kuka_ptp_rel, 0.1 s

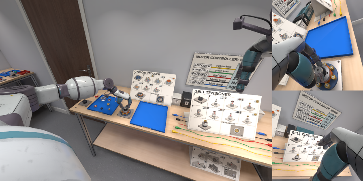R joints 99 21 -50 106 51 -115 60, 694 0 483, 0 0 -100, 100 0 0, 119, tips 21 -13 152, 30 130 154, 6 130 155. L joints 32 80 -27 89 109 -48 -49, 614 588 72, 3 -2 -100, -77 64 -4, 17, tips 23 -39 152, 33 -77 155, 8 -75 154. Torso joints 518. Camera 155 60 664, 64 56 -53, 66 -75 0

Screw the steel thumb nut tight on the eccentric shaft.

L: GRIP(2.2)
L: SET_thumb({thumb_x 0.4, thumb_y 1.5, thumb_z 0.5})
